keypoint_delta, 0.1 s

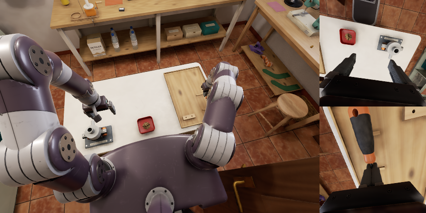R 332 895 556, 0 100 -1, -97 0 -23, 5. L -281 658 296, 0 100 1, -97 0 -24, 94. Base. Head -13 63. Camera 973, 0 89 45, 100 0 0

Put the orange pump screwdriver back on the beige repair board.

R498538500497499500506499502 L500500500 B500500500
